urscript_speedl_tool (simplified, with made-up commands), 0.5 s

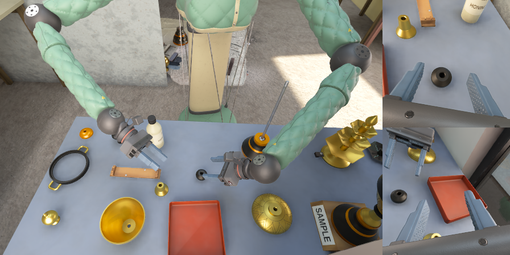R -105 611 343, 77 39 -51, -27 -52 -81, 54. L 70 693 364, -71 62 34, 43 0 90, 65. Base. Camera 792, 0 78 62, 100 0 0

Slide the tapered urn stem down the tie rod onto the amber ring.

right: speedl(in_tool([-0.145, -0.016, 0.008, 0.66, -0.22, 0.69]), a=5)
right: rq_move(129)
left: speedl(in_tool([-0.001, 0.000, 0.000, 0.00, 0.00, 0.00]), a=5)
left: rq_move(104)
set_base([0.000, 0.000, 0.000])
